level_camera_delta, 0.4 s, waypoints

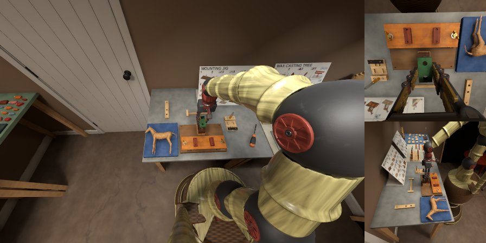R 128 650 406, -1 100 1, -100 -1 -6, 39. Base. Head 0 58. Camera 802, 0 85 52, 100 0 0

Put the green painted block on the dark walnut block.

R504511495499503500491 B500500500
